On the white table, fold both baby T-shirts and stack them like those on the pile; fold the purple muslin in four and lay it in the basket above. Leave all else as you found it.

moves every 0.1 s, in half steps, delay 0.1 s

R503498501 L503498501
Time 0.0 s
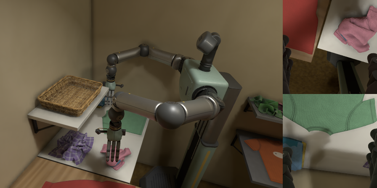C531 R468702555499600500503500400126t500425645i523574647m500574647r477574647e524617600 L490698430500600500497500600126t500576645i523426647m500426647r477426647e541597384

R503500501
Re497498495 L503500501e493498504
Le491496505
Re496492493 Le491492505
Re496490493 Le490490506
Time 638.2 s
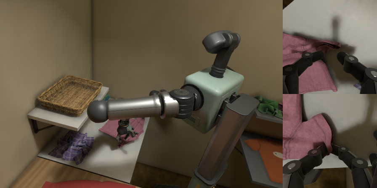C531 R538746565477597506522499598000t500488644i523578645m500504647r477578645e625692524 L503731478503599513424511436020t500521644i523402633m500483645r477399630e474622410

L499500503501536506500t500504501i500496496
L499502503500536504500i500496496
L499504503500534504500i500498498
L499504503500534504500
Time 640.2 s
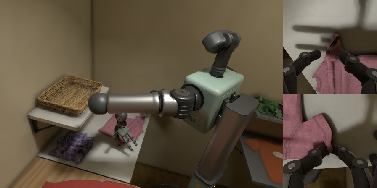C531 R538746565477597506522499598000t500488644i523578645m500505647r477578645e626692524 L500737480508599508418502557029t500524645i523401633m500478646r477398629e473619420

L501504502500534500500i500496496
L501504502500532500500i500498498
L500502500501520502500
L502500499i500499499
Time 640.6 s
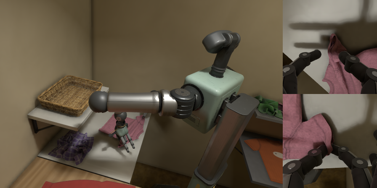C531 R538746565477597506522499598000t500488644i523578645m500505647r477578645e626692524 L499738481509599506434501575029t500524645i523398630m500478646r477398629e473619422

hold
hold
L506498506498486501500
L508500509498474504500
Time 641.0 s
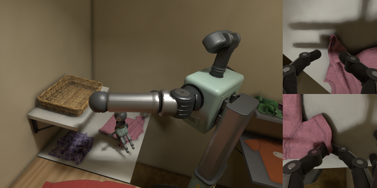C531 R538746565477597506522499598000t500489644i523578645m500505647r477578645e626692524 L499739481508599506434501575029t500524645i523397629m500478646r477398629e473619422

L510500510497470506500
L510500510497468506500
L509498511497468506500
L509500511498470504500
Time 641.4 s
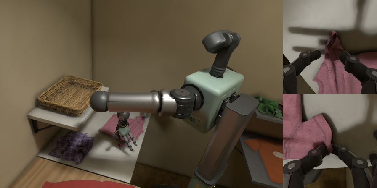C531 R538746565477597506522499598000t500489644i523578645m500505647r477578645e626692524 L501739483503600505418500558029t500524645i523397629m500478646r477398629e473621426

L509500511498470504500
L509500511497468506500e503506529
L509500511497470506500e504506530
L509500511499470505500e504506528
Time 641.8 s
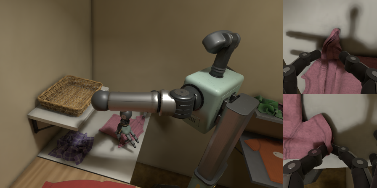C531 R538746565477597506522499598000t500489644i523578645m500505647r477578645e625692524 L502739485499600503407498538029t500524645i523397629m500478646r477398629e474623430

L508500509498470504500
L509502508498470504500
L507510508498482504500
L502520503
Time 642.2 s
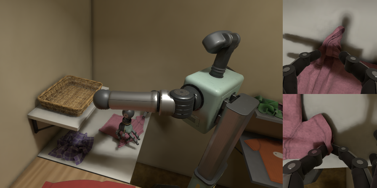C531 R538746565477597506522499598000t500489644i523578645m500505647r477578645e625692524 L504740488496600501402496517029t500524645i523397629m500478646r477398629e475624435

L499526503
L499526503
L492516502
L484504505
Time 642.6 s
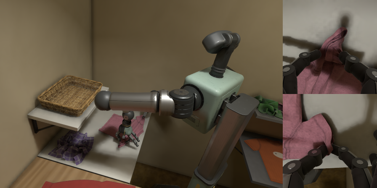C531 R538746565477597506522499598000t500489644i523578645m500505647r477578645e625692524 L503746488495600500402495517029t500524645i523397629m500478646r477398629e476628438

L480498505
L478498506
L478498506
L480498505500498500500
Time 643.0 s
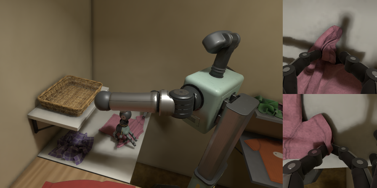C531 R538746565477597506522499598000t500489644i523578645m500505647r477578645e625692524 L498746489495600500402495517029t500524645i523397629m500478646r477398629e476628437

L476500502500490500500
L475502501500482500500
L475504501500476500500
L475504501500478500500
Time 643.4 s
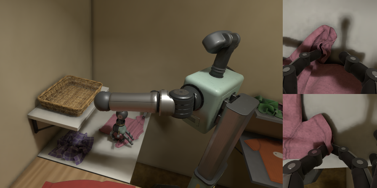C531 R538746565477597506522499598000t500489644i523578645m500505647r477578645e625692524 L492747490495600500400495507029t500524645i523397629m500478646r477398629e476628436

L477504500500486500500
L479504500
L482506501
L484506500
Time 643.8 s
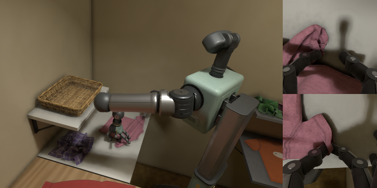C531 R538746565477597506522499598000t500489644i523578645m500505647r477578645e625692524 L487748490496600499400496499029t500524645i523397629m500478646r477398629e476628436

L490502499
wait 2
L503498501
hold
L505502501
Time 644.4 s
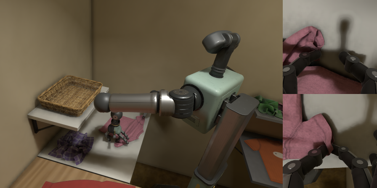C531 R538746565477597506522499598000t500489644i523578645m500505648r477578645e625692524 L485749490495600499400495499029t500524645i523397629m500477646r477398629e476629435

L506506503
L506506503
hold
L504500500
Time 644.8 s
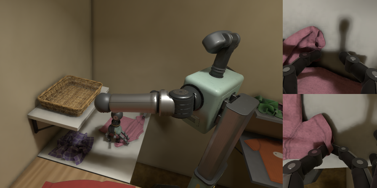C531 R538746565477597506522499598000t500489644i523578645m500505648r477578645e625692524 L486750491495600499400495499029t500524645i523397629m500478646r477398629e476630436

L502502499
hold
L502500499m500498501
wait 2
L499500498m500497501
L496500498
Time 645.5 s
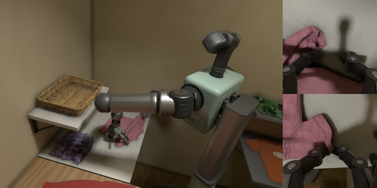C531 R538746565477597506522499598000t500489644i523578645m500505648r477578645e625692524 L486750491496600499400496499028t500524645i523397629m500478646r477398629e476630436

L493500495
L490500494
L490500494m500499501
L490500494
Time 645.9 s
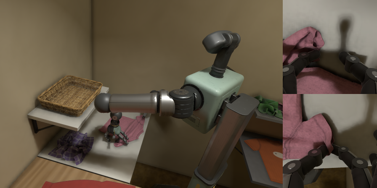C531 R538746565477597506522499598000t500489644i523578645m500505648r477578645e625692524 L484750491496600499400496499031t500524645i523397629m500476647r477398629e476630436

L492502493m500500501
L495502496
Lm500501500
hold
Lm500501500
L502494499t500502500m500499500
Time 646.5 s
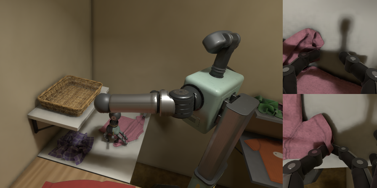C531 R538746565477597506522499598000t500489644i523578645m500505648r477578645e625692524 L482750490496600499400496499031t500524645i523397629m500476647r477398629e476629435

L501484497
L501476497t500502500
L501472497
L506476494503494501500
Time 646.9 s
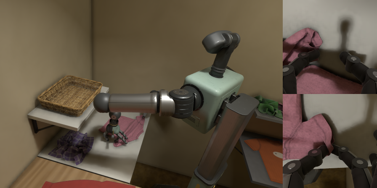C531 R538746565477597506522499598000t500489644i523578645m500505648r477578645e625692524 L482747490495600499400495499033t500526645i523397629m500475647r477398629e475628434

L513482490503482501500
L517486486504472500500
L521486484504468500500
L520488482504468500500
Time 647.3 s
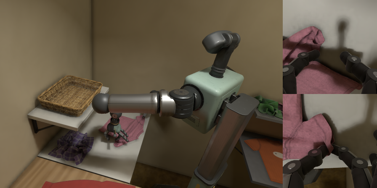C531 R538746565477597506522499598000t500489644i523578645m500505648r477578645e625692524 L484743488495600501401496487033t500527645i523397629m500475647r477398629e475627430

L521488484506470499500
L521488484506470499500
L522486485503470498500
L522486485503470498500
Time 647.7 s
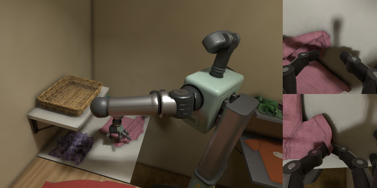C531 R538746565477597506522499598000t500489644i523578645m500505648r477578645e625692524 L488741485496600504407497464033t500527645i523397629m500475647r477398629e474627423

L521486484504470500500e500496479
L520488482504470500500e500496479
L521488484504470500500e500498479
L518490487504476500500e501500486
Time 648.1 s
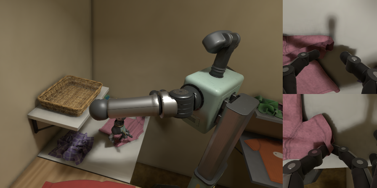C531 R538746565477597506522499598000t500489644i523578645m500505648r477578645e625692524 L492738481495600506417500444033t500527645i523397629m500475647r477398629e474626418

hold
L503498498500498500500
hold
hold
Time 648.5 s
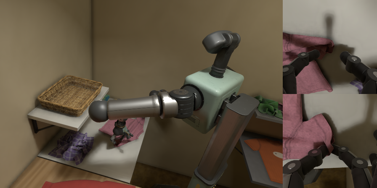C531 R538746565477597506522499598000t500489644i523578645m500505648r477578645e625692524 L494737480495600508424501435033t500527645i523397629m500475647r477398629e474626416

hold
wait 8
L504512502
L504528502
L506536503
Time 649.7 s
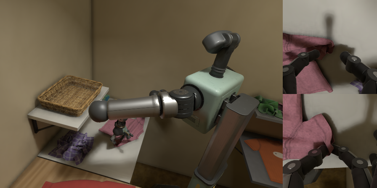C531 R538746565477597506522499598000t500489644i523578645m500505648r477578645e625692524 L494738480495600508424501435033t500527645i523397629m500475647r477398629e474627416

L505534504502500499500
L505534504
L504530502
L504518502500500500500
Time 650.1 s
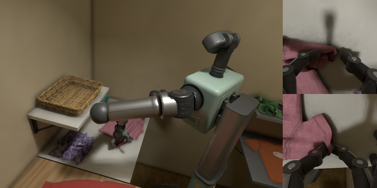C531 R538746565477597506522499598000t500489644i523578645m500505648r477578645e625692524 L495746481496600508424502435033t500527645i523397629m500475647r477398629e475631418

hold
hold
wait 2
L502500499
hold
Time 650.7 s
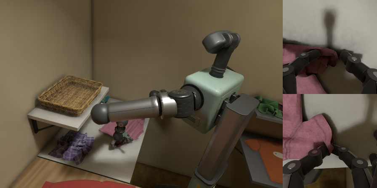C531 R538746565477597506522499598000t500489644i523578645m500505648r477578645e625692524 L495749481496600508424502435033t500527645i523397629m500475647r477398629e476633419

L502502499
L503502501
L504504500
hold
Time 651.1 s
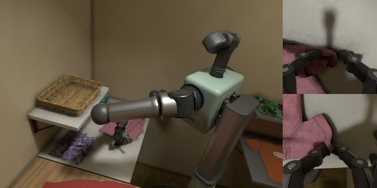C531 R538746565477597506522499598000t500489644i523578645m500505648r477578645e625692524 L495750481496600508424502435034t500527645i523397629m500475647r477398629e476633419

L502502499
L502502499
L502502499
hold
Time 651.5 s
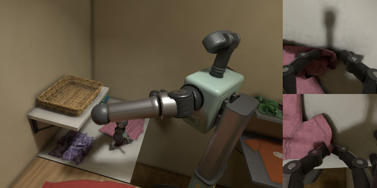C531 R538746565477597506522499598000t500489644i523578645m500505648r477578645e625692524 L495750481496600508424502435033t500527645i523397629m500475646r477398629e476634420

hold
Lt500499500m500500501
Lt500496500m500504500
Lt500495500
Lt500495500m500505500
Lt500495500m500504500
Lt500495500m500504500
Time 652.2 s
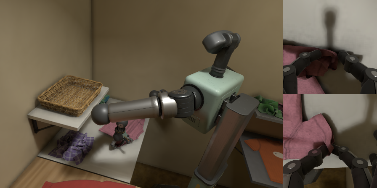C531 R538746565477597506522499598000t500489644i523578645m500505648r477578645e625692524 L495750481496600508424502435026t500523645i523397629m500478646r477398629e476634419

Lt500495500m500504500
L502502499t500495500m500504500
Lt500495500m500504500
Lt500495500m500504500
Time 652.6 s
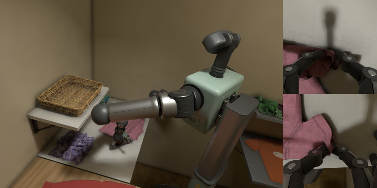C531 R538746565477597506522499598000t500489644i523578645m500505648r477578645e625692524 L495750481496600508424502435017t500517645i523397629m500482646r477398629e476634420

Lt500495500
Lt500495500m500504500
Lt500495500m500504501
Lt500495500
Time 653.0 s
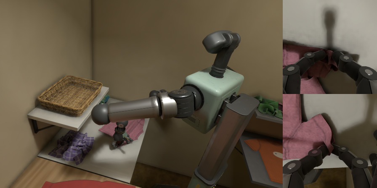C531 R538746565477597506522499598000t500489644i523578645m500505648r477578645e625692524 L495750481496600508424502435009t500513645i523397629m500485646r477398629e476634420

Lt500495500m500504500
L501504497t500495500m500505500
Lt500495500m500505500
Lt500495500m500499500
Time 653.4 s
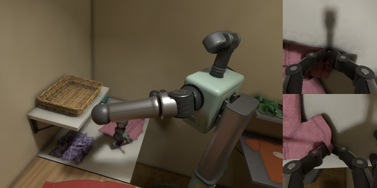C531 R538746565477597506522499598000t500489644i523578645m500505648r477578645e625692524 L495750481496600508424502435001t500508645i523397629m500489647r477398629e476634420

L501502497t500496498m500505498
Lt500486492i500504504m500522489r500502502
Lt500477485i500506505m500536478r500504504
R502498499 Lt500472482i500506505m500542472r500506505
Li500506505r500506505
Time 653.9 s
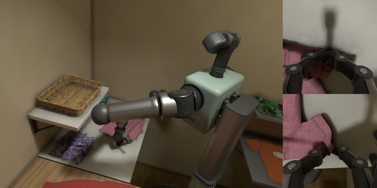C531 R538746565477597506522499598000t500489644i523578645m500505648r477578645e625692524 L495750481496600508424502435000t500506645i523400631m500488646r477399630e476634420

L501502497i500506505r500506505
Lt500473482i500507505r500506505
Li500506505r500507505
L501504497r500507504
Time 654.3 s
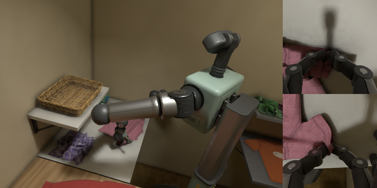C531 R538746565477597506522499598000t500489644i523578645m500505648r477578645e625692524 L495750481496600508424502435000t500506645i523407637m500488646r477406636e476634420

Li500503502r500507504
L501502497i500501501r500507504
Lr500507504
Lr500506503
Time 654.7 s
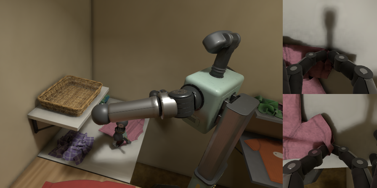C531 R538746565477597506522499598000t500489644i523578645m500505648r477578645e625692524 L495750481496600508424502435000t500506645i523413641m500488646r477414641e476634420

hold
Lr500503501
Lr500503501
hold
L501504497
hold
hold
L501502497
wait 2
L503490501502496499500
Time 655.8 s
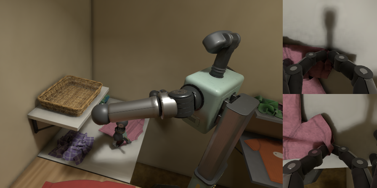C531 R538746565477597506522499598000t500489644i523578645m500505648r477578645e625692524 L495751481496600508424502435000t500506645i523411640m500488646r477422645e476634420

L506480503503494498500
L507474505503494498500
L508474507503492498500
L510472513505490497500
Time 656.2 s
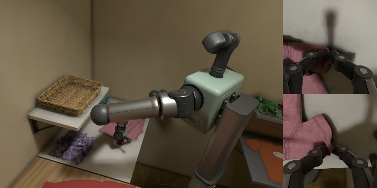C531 R538746565477597506522499598000t500489644i523578645m500505648r477578645e625692524 L496747482497599510426504433000t500506645i523411640m500488646r477422645e476633418

L513472518505490497500
L514472520503490498500
L514472520503490498500
L512472521505490497500
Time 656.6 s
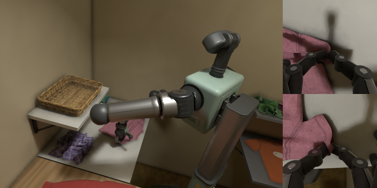C531 R538746565477597506522499598000t500489644i523578645m500505648r477578645e625692524 L498742485498599513431508428000t500506645i523411640m500488646r477422645e475631417

L513472518505490497500
L513472518505490497500
L514472520503490498500
L516474523503490498500
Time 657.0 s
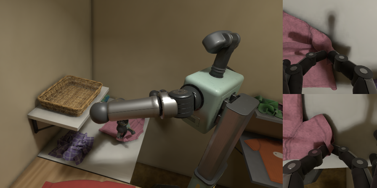C531 R538746565477597506522499598000t500489644i523578645m500505648r477578645e625692524 L500736490499599517437513423000t500506645i523411640m500488646r477422645e475630417

L518474527503488498500
L519476528503488498500
L519476528502488496500e497490527
L517474529502488496500
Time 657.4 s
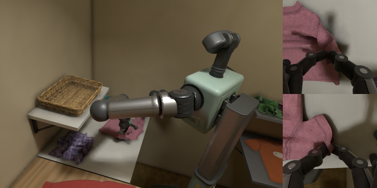C531 R538746565477597506522499598000t500489644i523578645m500505648r477578645e625692524 L503731495500598519444516418000t500506645i523411640m500488646r477422645e475629421

L517476529503488498500
L518482531503490498500
L517486529501490497500
L517488529499490498500
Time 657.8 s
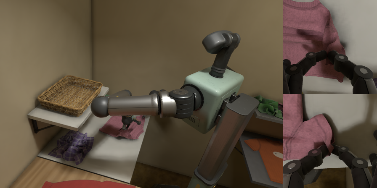C531 R538746565477597506522499598000t500489644i523578645m500505648r477578645e625692524 L506726502500598521452519414000t500506645i523411640m500488646r477422645e475628426

L516490528499492498500
L512494516500494500500
L506496506
L502498499
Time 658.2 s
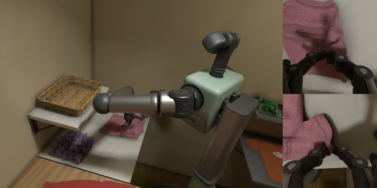C531 R538746565477597506522499598000t500489644i523578645m500505648r477578645e625692524 L509724508500598521457519412000t500506645i523411640m500488646r477422645e475628432

hold
hold
hold
hold
L508500509502498499500
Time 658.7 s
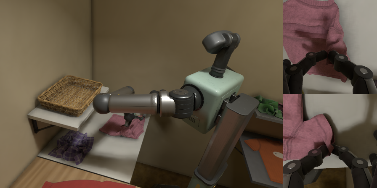C531 R538746565477597506522499598000t500489644i523578645m500505648r477578645e625692524 L509724508500598521457519412000t500506645i523411640m500488646r477422645e475628432

L514502520501494497500
L514504524501492497500
L513504523500492500500
L512506521500490500500
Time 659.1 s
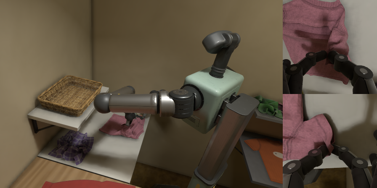C531 R538746565477597506522499598000t500489644i523578645m500505648r477578645e625692524 L511725511501598521461520410000t500506645i523411640m500488646r477422645e476629436

L514506520501490497500
L514510520499490498500
L512512521499490498500
L512514521499490498500
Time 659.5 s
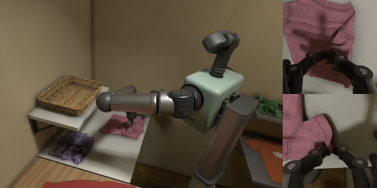C531 R538746565477597506522499598000t500489644i523578645m500505648r477578645e625692524 L513727516500598521468520407000t500506645i523411640m500488646r477422645e478631441

L512516521499490498500
L511516519497490499500
L511516519497490499500
L512514521497490499500e514508531
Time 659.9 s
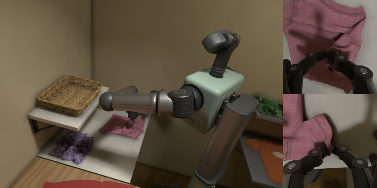C531 R538746565477597506522499598000t500489644i523578645m500505648r477578645e625692524 L515731520500598520475519405000t500506645i523411640m500488646r477422645e480634447

L511516519499490498500e514504531
L512518521497490499500e515510530
L511522519496490500500
L511524519496490500500
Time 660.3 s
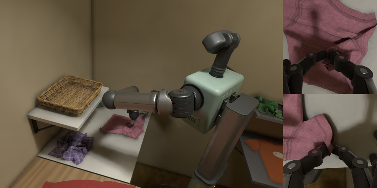C531 R538746565477597506522499598000t500489644i523578645m500505648r477578645e625692524 L517735525500598518483517403000t500506645i523411640m500488646r477422645e483636453

L511524519497490499500
L511524519497492499500
L511524519497492502500
L511524519497490502500
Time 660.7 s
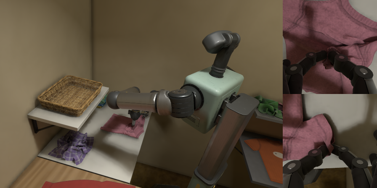C531 R538746565477597506522499598000t500489644i523578645m500505648r477578645e625692524 L519741529499599514489514402000t500506645i523411640m500488646r477422645e488640459

L511524519496490500500
L509514511
hold
hold
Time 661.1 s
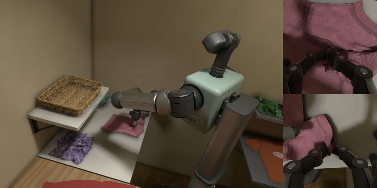C531 R538746565477597506522499598000t500489644i523578645m500505648r477578645e625692524 L521746533498599511495511401000t500506645i523411640m500488646r477422645e492643465

hold
hold
L500498500
L499498498
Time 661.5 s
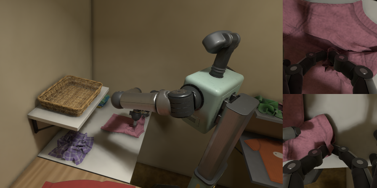C531 R538746565477597506522499598000t500489644i523578645m500505648r477578645e625692524 L521746533498599511495511401000t500506645i523411640m500488646r477422645e492643465

hold
hold
hold
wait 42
L502488496502502499500
